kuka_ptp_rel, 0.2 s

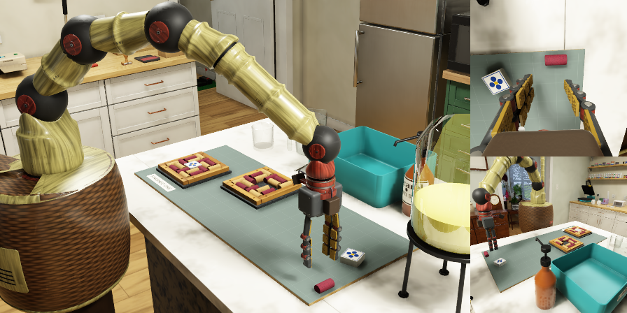R joints 79 46 25 60 0 49 34, 169 -716 78, 0 1 -100, -92 40 0, 56. Torso joints 385. Base. Camera -879 -1191 832, 76 51 -40, 54 -84 -5

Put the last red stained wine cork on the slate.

PTP_REL {A1 1.88, A2 2.61, A3 -1.41, A4 -2.86, A5 0.12, A6 1.64, A7 -1.47}
